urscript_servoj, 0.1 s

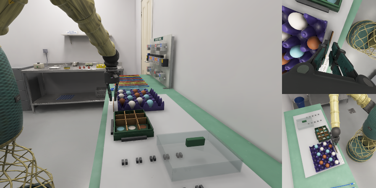R joints 132 27 47 112 -58 -61 -16, 663 -65 87, -1 0 -100, -98 21 1, 12. Torso joints 545. Base. Camera 521 -870 355, 35 89 -30, 93 -36 0
servoj([2.3108, 0.4650, 0.8230, 1.9544, -1.0181, -1.0663, -0.2749])
rq_move(228)
set_torso([0.545])
set_base([0.000, 0.000, 0.0000])

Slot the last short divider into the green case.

servoj([2.2861, 0.4661, 0.8230, 1.9615, -1.0479, -1.0518, -0.2646])
set_torso([0.547])
set_base([0.000, 0.000, 0.0002])
